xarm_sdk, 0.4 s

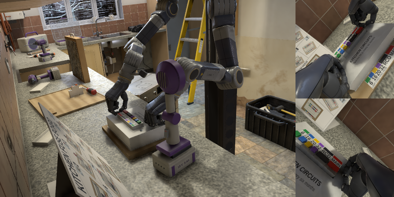R 570 126 975, 0 0 -100, 99 16 0, 0, tips 13 37 106, 21 54 108, 6 45 72, -10 41 64, -22 40 57. L 498 322 971, 0 0 -100, -94 33 -1, 0, tips 18 -40 104, 19 -53 104, 7 -44 70, -10 -41 62, -21 -40 56. Base. Camera 868 1016 1402, -41 -83 -37, -87 48 -10
right.set_servo_cartesian([570.0, 126.5, 975.3, -179.8, 0.1, 99.1])
right.set_gripper_position(0)
right.move_thumb(13.3, 37.1, 105.6)
right.move_index(20.8, 54.2, 107.8)
right.move_middle(6.1, 44.9, 71.8)
right.move_ring(-9.8, 41.1, 64.0)
right.move_little(-21.8, 40.4, 57.4)
left.set_servo_cartesian([498.3, 322.1, 970.7, -179.7, -0.2, -109.1])
left.set_gripper_position(0)
left.move_thumb(17.7, -40.3, 103.9)
left.move_index(19.4, -53.0, 104.3)
left.move_middle(6.7, -43.6, 69.6)
left.move_ring(-9.9, -41.3, 61.7)
left.move_little(-21.0, -40.2, 55.9)
base.move(0.0, 0.0, 0.0)

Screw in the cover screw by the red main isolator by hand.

right.set_servo_cartesian([569.7, 128.5, 974.4, -179.7, 0.1, 99.2])
right.move_thumb(19.9, 39.2, 103.9)
right.move_index(19.4, 53.4, 106.2)
right.move_middle(6.1, 44.8, 71.0)
right.move_ring(-9.9, 41.1, 63.7)
right.move_little(-21.5, 40.4, 56.9)
left.set_servo_cartesian([497.2, 322.0, 962.9, -180.2, -0.4, -109.2])
left.move_thumb(17.7, -38.9, 105.8)
left.move_index(18.4, -55.0, 107.2)
left.move_middle(6.6, -43.6, 69.0)
left.move_ring(-10.0, -41.3, 61.2)
left.move_little(-20.6, -40.4, 55.5)
base.move(0.1, -0.1, 0.0)
